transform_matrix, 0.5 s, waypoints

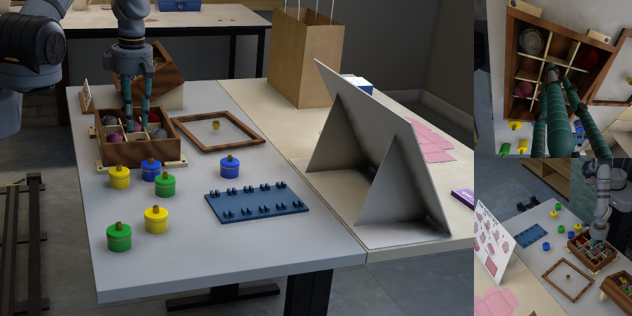R 416 227 864, 0 1 -100, 49 87 1, 37. Base. Camera 231 -1197 1435, 28 86 -42, 96 -29 5
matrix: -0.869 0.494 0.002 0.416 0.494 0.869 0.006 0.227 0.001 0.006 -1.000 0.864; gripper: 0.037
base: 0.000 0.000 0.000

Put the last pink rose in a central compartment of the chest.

matrix: -0.870 0.494 0.003 0.415 0.494 0.870 0.007 0.226 0.001 0.008 -1.000 0.857; gripper: 0.044
